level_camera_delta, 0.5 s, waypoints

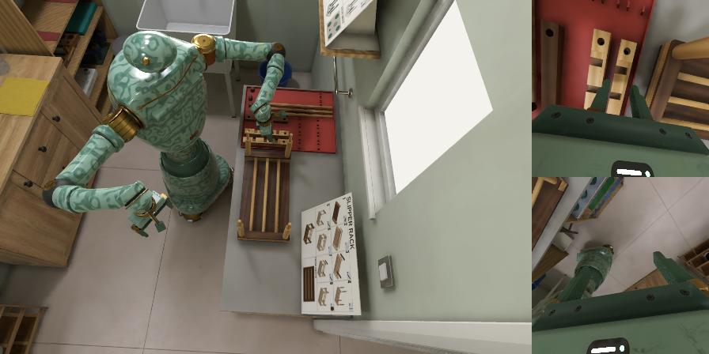R -332 987 303, 0 100 0, -56 0 -83, 110. L 65 1219 796, 25 97 -1, -5 0 -100, 34. Base. Camera 1297, 3 90 43, 100 -3 0

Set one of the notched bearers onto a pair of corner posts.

R500500500500500500500 L499549500499499499500 B500500500
